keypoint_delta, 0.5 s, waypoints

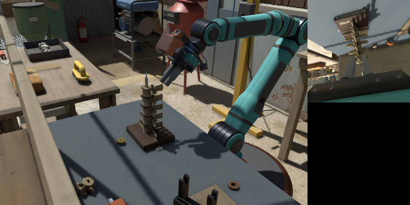R 40 367 878, -64 68 -37, 50 0 -86, 20. Camera 579, 0 46 89, 100 0 0

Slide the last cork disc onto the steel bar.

R561492469499500502498500501
